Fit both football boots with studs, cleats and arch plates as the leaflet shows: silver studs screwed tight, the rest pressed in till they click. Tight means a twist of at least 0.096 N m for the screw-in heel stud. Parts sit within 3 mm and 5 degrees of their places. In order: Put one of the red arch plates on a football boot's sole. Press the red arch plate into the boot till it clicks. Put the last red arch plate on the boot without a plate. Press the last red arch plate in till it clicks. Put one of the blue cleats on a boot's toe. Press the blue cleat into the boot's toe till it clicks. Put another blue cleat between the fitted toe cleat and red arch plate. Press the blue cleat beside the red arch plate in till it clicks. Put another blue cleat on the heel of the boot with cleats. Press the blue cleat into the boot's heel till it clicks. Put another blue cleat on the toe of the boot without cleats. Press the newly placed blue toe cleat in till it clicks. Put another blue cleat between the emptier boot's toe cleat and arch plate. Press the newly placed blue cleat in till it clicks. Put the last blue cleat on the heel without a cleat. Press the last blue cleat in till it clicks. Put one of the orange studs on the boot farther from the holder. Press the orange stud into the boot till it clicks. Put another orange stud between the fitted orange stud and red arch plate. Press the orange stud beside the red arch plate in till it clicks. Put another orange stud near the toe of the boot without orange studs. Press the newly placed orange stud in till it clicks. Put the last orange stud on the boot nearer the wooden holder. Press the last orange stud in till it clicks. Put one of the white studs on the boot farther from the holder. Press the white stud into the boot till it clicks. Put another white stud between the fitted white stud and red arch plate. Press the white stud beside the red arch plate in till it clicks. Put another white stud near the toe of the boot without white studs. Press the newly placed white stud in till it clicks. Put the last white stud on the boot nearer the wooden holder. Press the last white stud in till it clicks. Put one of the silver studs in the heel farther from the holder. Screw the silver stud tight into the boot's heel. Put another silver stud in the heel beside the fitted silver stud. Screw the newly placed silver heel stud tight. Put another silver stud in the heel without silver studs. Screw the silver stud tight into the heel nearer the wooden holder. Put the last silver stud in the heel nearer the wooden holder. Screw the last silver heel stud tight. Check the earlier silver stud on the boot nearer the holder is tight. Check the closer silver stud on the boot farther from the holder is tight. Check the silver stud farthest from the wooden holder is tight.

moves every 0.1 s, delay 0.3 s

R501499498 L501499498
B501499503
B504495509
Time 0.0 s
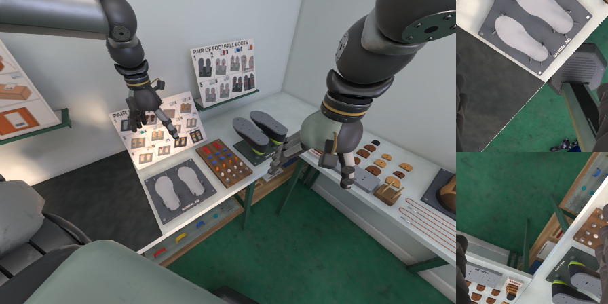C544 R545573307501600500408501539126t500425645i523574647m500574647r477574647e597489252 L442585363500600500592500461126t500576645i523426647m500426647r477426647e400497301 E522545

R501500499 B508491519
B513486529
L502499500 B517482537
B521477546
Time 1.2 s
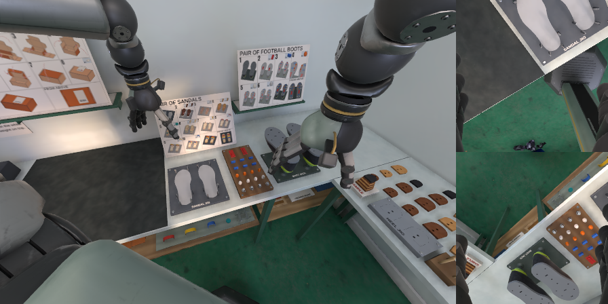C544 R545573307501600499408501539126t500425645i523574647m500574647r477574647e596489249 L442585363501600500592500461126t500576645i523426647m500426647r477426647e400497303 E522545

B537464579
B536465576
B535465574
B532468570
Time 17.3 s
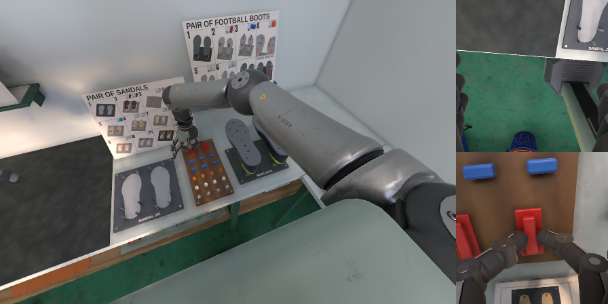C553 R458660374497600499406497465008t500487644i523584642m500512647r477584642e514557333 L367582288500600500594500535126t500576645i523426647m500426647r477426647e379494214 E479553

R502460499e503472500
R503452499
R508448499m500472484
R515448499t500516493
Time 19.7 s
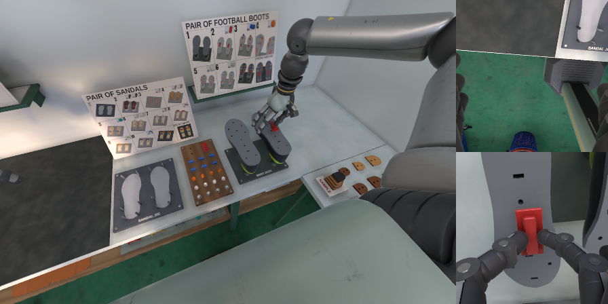C553 R548619374497600499406497466008t500487644i523578645m500513647r477578645e601527325 L366582288500600500594500535126t500576645i523426647m500426647r477426647e378494214 E479553

hold
hold
hold
hold
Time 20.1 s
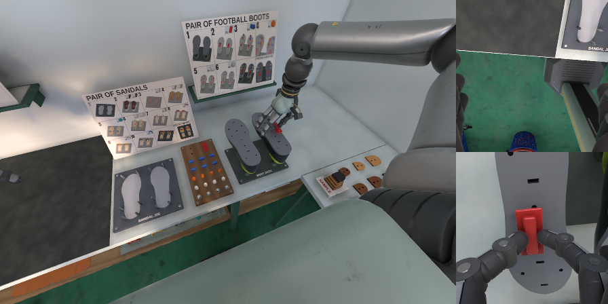C553 R553622374497600499406497466008t500487644i523578645m500513647r477578645e604529324 L366582288500600500594500535126t500576645i523426647m500426647r477426647e378494214 E479553

R499499499
hold
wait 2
R498506498
R495512497
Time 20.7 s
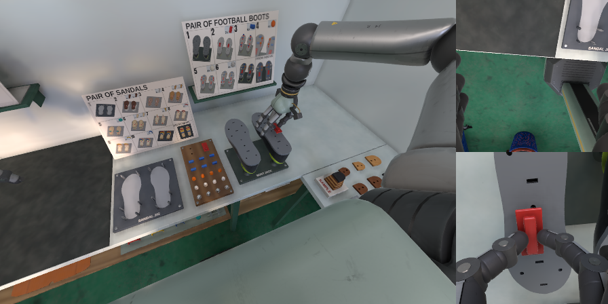C553 R552622374498600499406497466008t500487644i523578645m500513647r477578645e603529324 L366582288500600500594500535126t500576645i523426647m500426647r477426647e378494214 E479553

R496513498
R499509499
R501507499
R501505499501499501500
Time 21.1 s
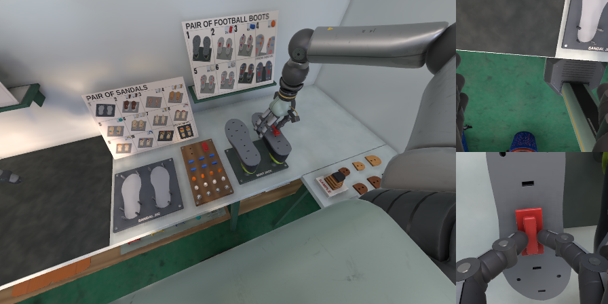C553 R551625374498600499406497466008t500487644i523578645m500513647r477578645e603530325 L366582288500600500594500535126t500576645i523426647m500426647r477426647e378494214 E479553

R500504499
R500503499500500500500
Rt500515493m500474486
R500501499
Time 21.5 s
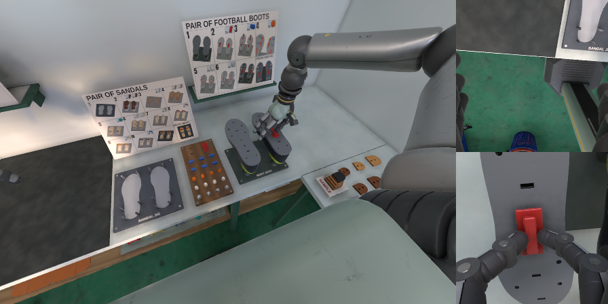C553 R551628374497600499406497465008t500487644i523578645m500513647r477578645e603532326 L366582288500600500594500535126t500576645i523426647m500426647r477426647e378494214 E479553

hold
hold
Rm500475486
Rt500510495i500507497m500482490r500507497
Rt500500499i500517491m500496496r500517491
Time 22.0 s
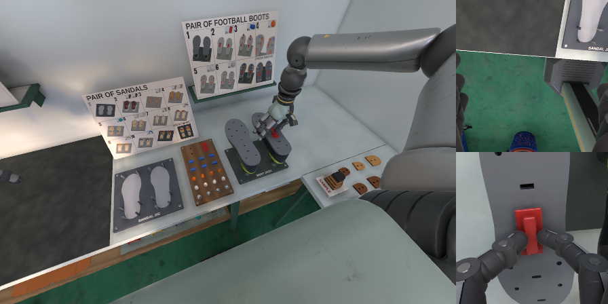C553 R551629374497600499406497465008t500487644i523578645m500513647r477578645e603532326 L366582288500600500594500535126t500576645i523426647m500426647r477426647e378494214 E479553

Rt500493501i500518489m500506500r500518489
Rt500492501i500517488m500507500r500517488
Rt500492501m500508501
Rt500493501i500507494m500504500r500507494
Rt500494501m500501500
